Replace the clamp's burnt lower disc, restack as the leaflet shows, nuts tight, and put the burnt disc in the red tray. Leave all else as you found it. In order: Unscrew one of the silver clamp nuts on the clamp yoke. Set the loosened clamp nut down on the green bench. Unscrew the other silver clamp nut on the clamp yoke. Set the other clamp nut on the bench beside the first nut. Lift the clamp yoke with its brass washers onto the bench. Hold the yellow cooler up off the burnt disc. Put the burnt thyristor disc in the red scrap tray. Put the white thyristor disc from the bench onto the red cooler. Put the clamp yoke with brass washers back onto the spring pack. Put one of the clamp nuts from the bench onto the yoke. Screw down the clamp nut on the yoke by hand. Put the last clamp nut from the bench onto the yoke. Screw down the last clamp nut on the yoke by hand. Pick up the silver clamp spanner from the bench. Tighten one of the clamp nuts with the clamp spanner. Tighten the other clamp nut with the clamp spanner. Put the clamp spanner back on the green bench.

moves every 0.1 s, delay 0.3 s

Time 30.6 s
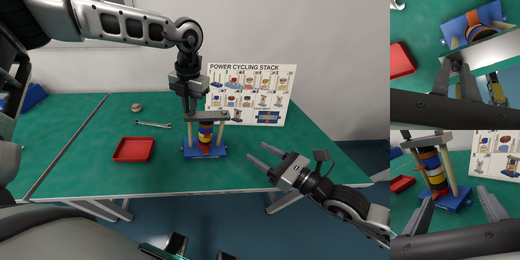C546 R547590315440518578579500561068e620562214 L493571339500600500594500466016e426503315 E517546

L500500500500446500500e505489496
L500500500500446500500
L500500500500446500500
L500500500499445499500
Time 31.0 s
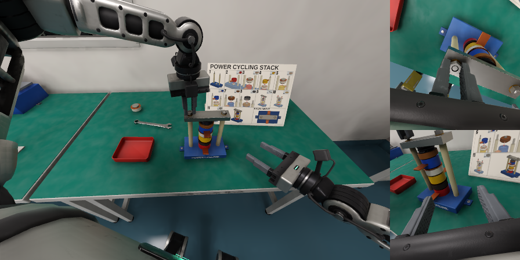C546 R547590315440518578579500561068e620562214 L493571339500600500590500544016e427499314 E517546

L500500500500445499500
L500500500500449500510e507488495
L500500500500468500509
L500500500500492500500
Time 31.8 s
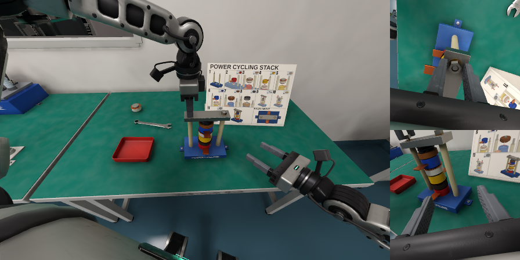C546 R547590315440518578579500561068e620562214 L493571339500600500498500600025e430493312 E517546

L500500500500554500500
L500500500500555500500e497508503
L500500500500555501500
L500500500501555500500
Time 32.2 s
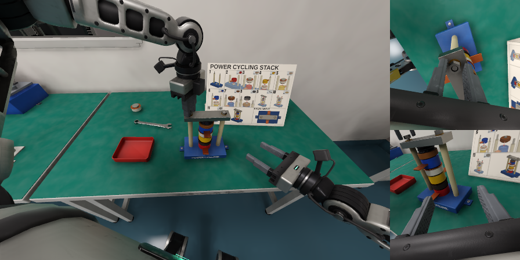C546 R547590315440518578579500561068e620562214 L493571339500600500568500574025e427498314 E517546

L500500500500554500500
L500500500500554500500
R500500500 L500500500500555500500e498506502
L500500500500555500500
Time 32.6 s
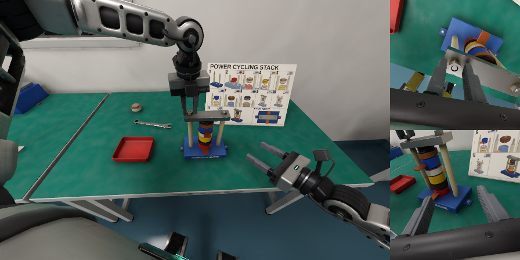C546 R547590315440518578579500561068e620562214 L493571339500600500600500502025e426502315 E517546

L500500500501554500500
L500501500500554500500
L500500500500555500500
L500500500500555500500e499504501
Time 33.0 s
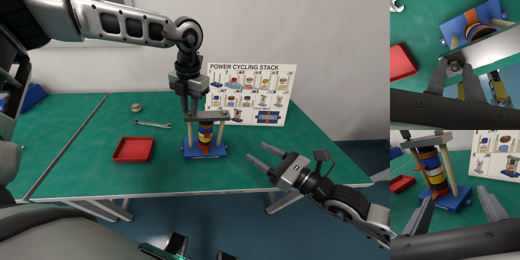C546 R547590315440518578579500561068e620562214 L493571339500600500571500429025e425505316 E517546

L500500500500554500500
L500500500500554500500
L500500500500555500500
L500500500500555500500
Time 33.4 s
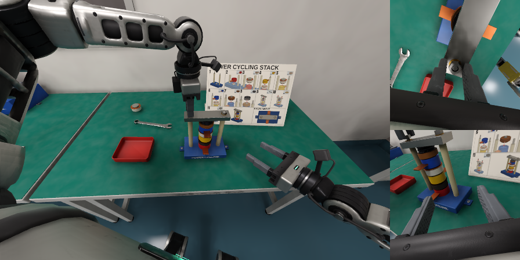C546 R547590315440518578579500561068e620562214 L493571339500600500498500400025e424508317 E517546

L500500500501554500500e499504501
L500500500501554500500
L500500500500555500500
L500500500500555501500
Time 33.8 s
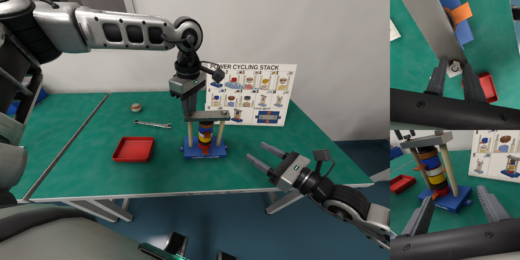C546 R547590315440518578579500561068e620562214 L493571339500600500427500432025e424511318 E517546

L500501500500554501500e501503501
L500500500500551500500
L500500500500532500500
L500500500500512500500
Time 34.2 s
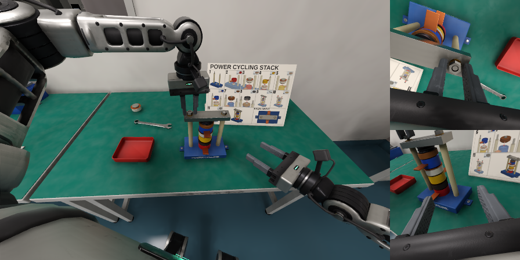C546 R547590315440518578579500561068e620562214 L493571339500600500400500506025e424513318 E517546

hold
L500500500500500500475
hold
hold
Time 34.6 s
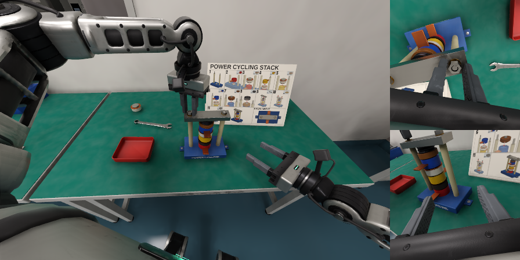C546 R547590315440518578579500561068e620562214 L493571339500600500410500544025e424514318 E517546

hold
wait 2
L500500500500478500500
L500500500500455500500
L500500500500446500500e500492498
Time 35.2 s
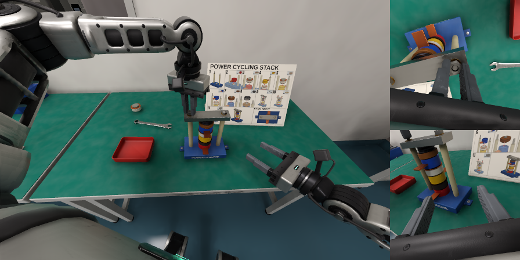C546 R547590315440518578579500561068e620562214 L493571339500600500410500543016e423514318 E517546

L500500500500446500500
L500500500500445500500
L500500500500445499500
L500500500500446499500
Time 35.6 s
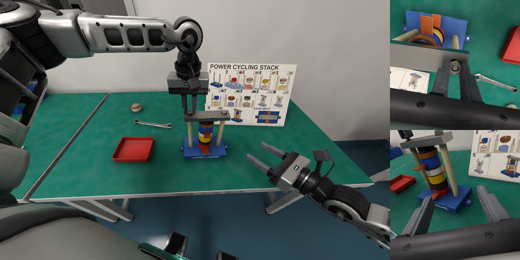C546 R547590315440518578579500561068e620562214 L493571339500600500401500483016e424512318 E517546

L500500500500446499500e501492498
L500500500500445500500
L500500500500445500500
L500500500500445499500
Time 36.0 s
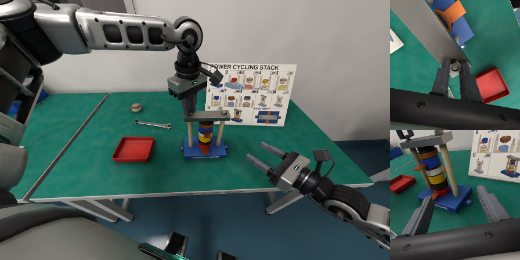C546 R547590315440518578579500561068e620562214 L493571339500600500444500417016e424510317 E517546

L500500500500446500500e502492498
L500500500500446500500
L500500500500445500500
L500500500500445500500e502492497
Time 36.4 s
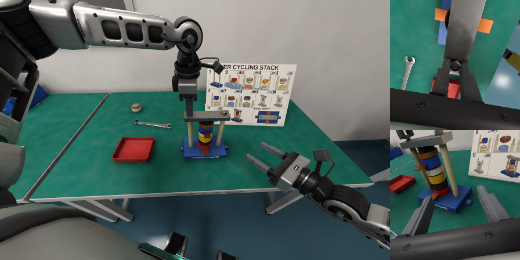C546 R547590315440518578579500561068e620562214 L493571339500600500521500402016e425507317 E517546

L500500500500445500500
L500500500500446500500
L500500500500446499500e503490497
L500500500500445499500
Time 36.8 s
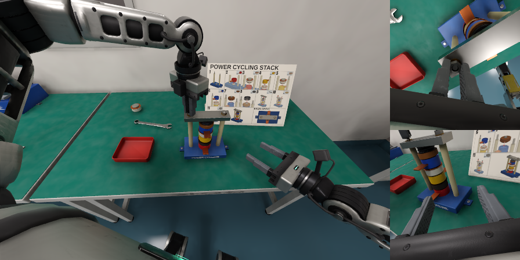C546 R547590315440518578579500561068e620562214 L493571339500600500585500447016e426503316 E517546

L500500500500445500500
L500500500500446500500
L500500500500446500500
L500500500500445500500e505488495
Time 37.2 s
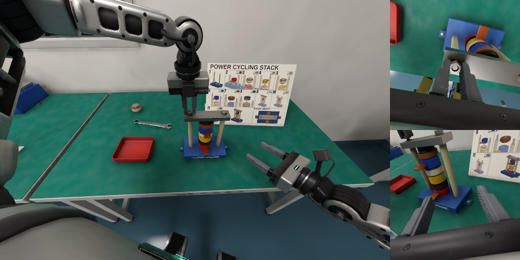C546 R547590315440518578579500561068e620562214 L493571339500600500597500525016e427500314 E517546

L500500500500445500500
L500500500500445500500
L500500500500449499510
L500500500500468499509
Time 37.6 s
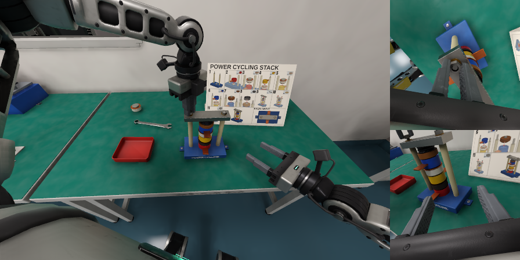C546 R547590315440518578579500561068e620562214 L493571339500600500549500587016e429495313 E517546

L500500500500492500500
L500500500500521500500
L500500500500543500500
L499500500500553500500
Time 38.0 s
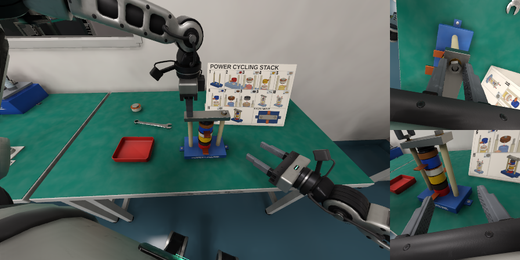C546 R547590315440518578579500561068e620562214 L493571339500600500493500600025e430493311 E517546

L500500501500554500500e497508504
L500500500500554501500
L501500500501555500500
L500501500500555500500
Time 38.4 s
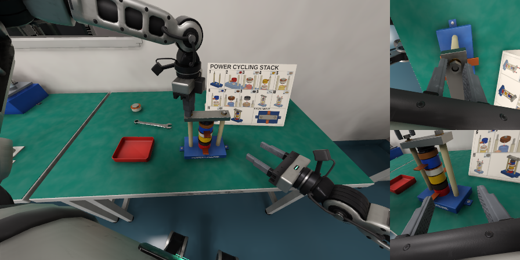C546 R547590315440518578579500561068e620561214 L493571339500600500552500586025e428497313 E517546

L500500500500554500500
L500500500500554500500
L500500500500555500500e498506502
L500500500501555500500
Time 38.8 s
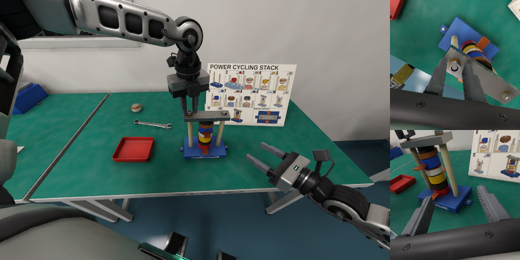C546 R547590315440518578579500561068e620562214 L493571339500600500598500522025e426502315 E517546

L500500500501554500500
L500500500500554500500
L500500500500555500500
L500500500500555500500e499505501
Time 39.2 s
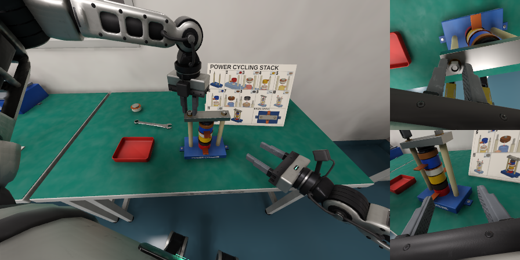C546 R547590315440518578579500561068e620562214 L493571339500600500583500445025e425505316 E517546

L500500500500555501500
L500500500501554500500
L500500500500554500500
L499500500500555500500
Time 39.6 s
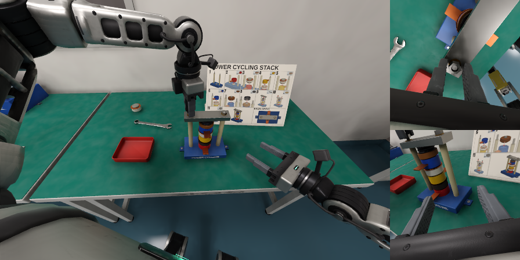C546 R547590315440518578579500561068e620562214 L493570339500600500518500402025e425507317 E517546

L500500500500555500500e499504501
L500501500500554500500
L500500500500554500500
L500500500500555500500
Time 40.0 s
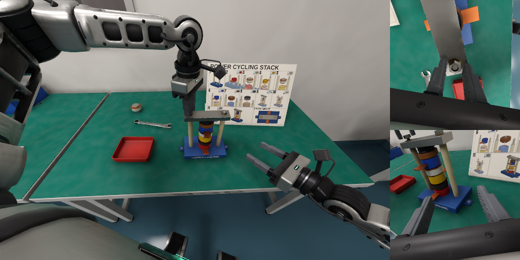C546 R547590315440518578579500561068e620562214 L493570339500600500441500419025e424510317 E517546

L500500500501555500500e500503501
L500500500501554501500
L500500500500551501500
L500500500500532500500
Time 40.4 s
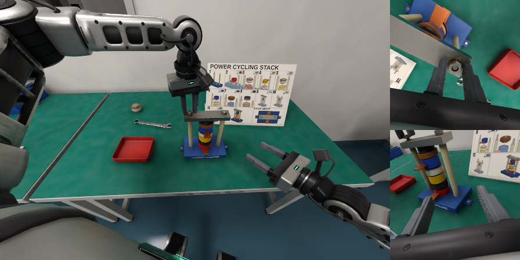C546 R547590315440518578579500561068e620562214 L493571339500600500401500486025e423513318 E517546

L500500500500512500500
L500500500
L501500500500500500475
hold
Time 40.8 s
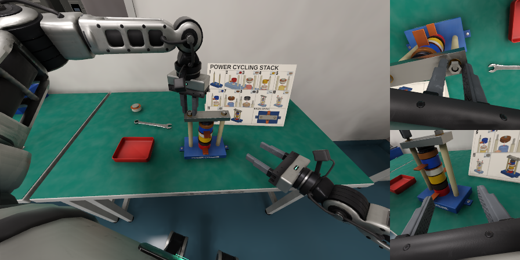C546 R547590315440518578579500561068e620562214 L493571339500600500410500543025e423514318 E517546

L500500500
hold
hold
hold
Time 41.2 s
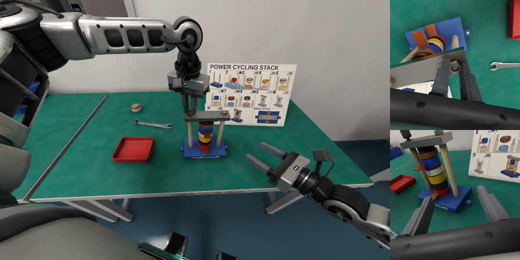C546 R547590315440518578579500561068e620562214 L493571339500600500410500544016e424514318 E517546

L500500500500478500500
L500500500500455500500e502494499
L500500500500446500500
L500500500500446500500
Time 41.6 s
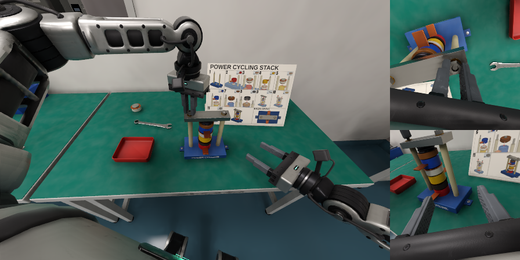C546 R547590315440518578579500561068e620562214 L493571339500600500405500532016e424514318 E517546

L500500500500446499500
L500500500500445499500e500493498
L500500500500445500500
L500500500500445500500
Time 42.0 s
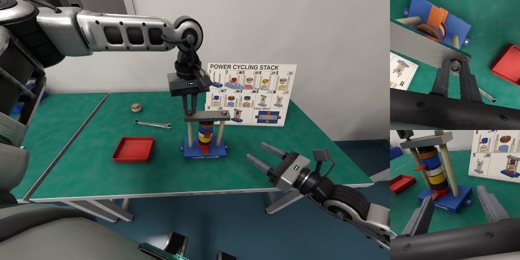C546 R547590315440518578579500561068e620562214 L493571339500600500411500455016e424512318 E517546

L500500500500446499500
L500500500500446499500e501492498
L500500500500445499500
L500500500500445500500
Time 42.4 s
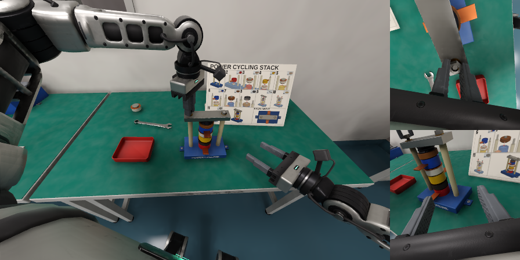C546 R547590315440518578579500561068e620562214 L493571339500600500471500404016e424510317 E517546

L500500500500446500500
L500500500500446500500e502492497
L500500500500445500500
L500500500500445499500
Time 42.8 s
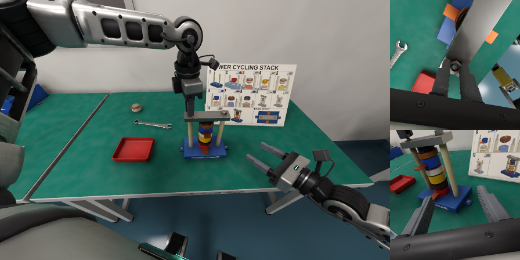C546 R547590315440518578579500561068e620562214 L493571339500600500549500413016e425507317 E517546

L500500500500445499500e502491497
L500500500500446500500
L500500500499446500500
L500500500499445500500
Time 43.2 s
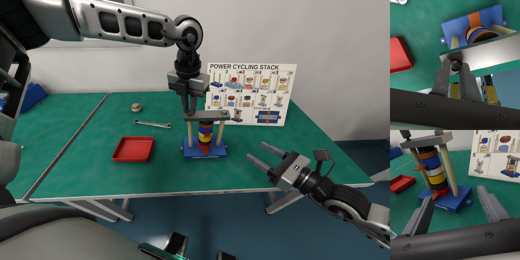C546 R547590315440518578579500561068e620562214 L493570339500600500597500475016e426503315 E517546

L500500500500445500500e504489496
L500500500500446500500
L500500500500446500500
L500500500500445500500
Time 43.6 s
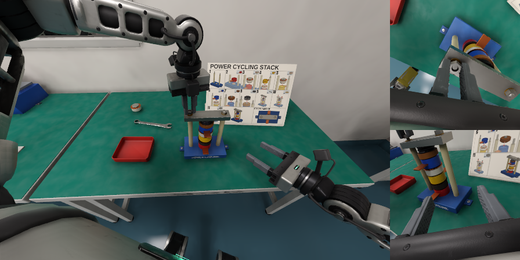C546 R547590315440518578579500561068e620562214 L493570339500600500585500552016e427499314 E517546

L500500500500445500500
L500500500500449500510e506488495
L500500500500468500509
hold
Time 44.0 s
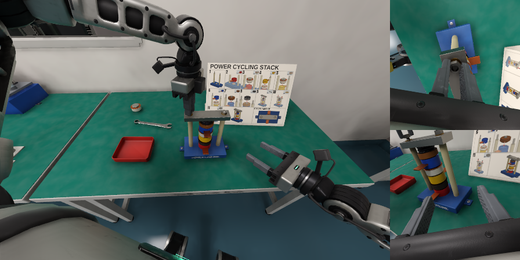C546 R547590315440518578579500561068e620562214 L493570339500600500521500598016e429495312 E517546

hold
L500500500500503500500
L500500500500519500500
L500500500500537500500
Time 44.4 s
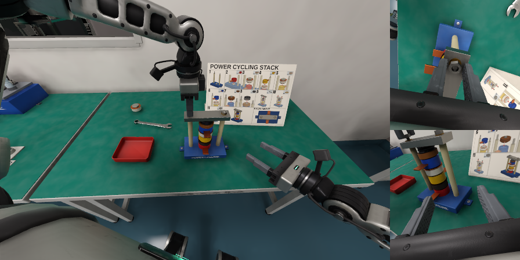C546 R547590315440518578579500561068e620562214 L493570339500600500493500600025e430493311 E517546

L500500500500546500500
L500500500500547500500
L500500500500547500500
L500500501500544500500
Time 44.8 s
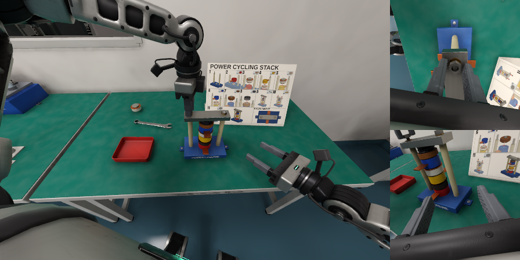C546 R547590315440518578579500561068e620562214 L493570339500600500537500593025e428496313 E517546

L500501500500528500500e499502501
hold
L500500500500502500500
L500500500500500500475
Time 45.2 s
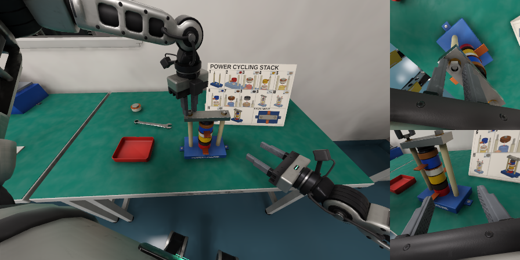C546 R547590315440518578579500561068e620562214 L493571339500600500582500557025e427499314 E517546

hold
hold
hold
hold
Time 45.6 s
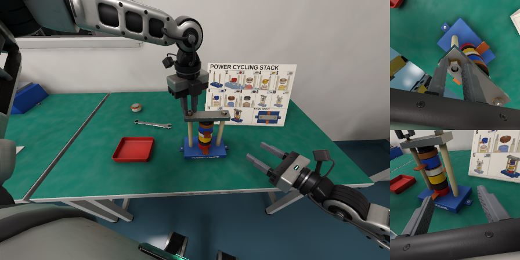C546 R547590315440518578579500561068e620562214 L493571339500600500583500556016e427499314 E517546

hold
L500500500500482500500
L500499500500467500500
L500494500500474500500
L500490500
